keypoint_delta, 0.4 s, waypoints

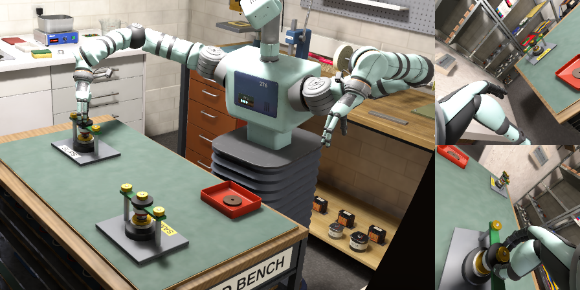R -391 632 1621, -1 100 2, 0 2 -100, 35, tips 12 16 104, 20 63 105, 6 63 105. L 333 485 1225, 0 100 0, 65 0 76, 81, tips 13 10 103, 18 -89 104, 3 -90 105. Camera 767, 3 40 92, 100 -7 0

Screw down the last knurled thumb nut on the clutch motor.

R500500499464500477537499518t501502500i500500500m499498500 L500500500
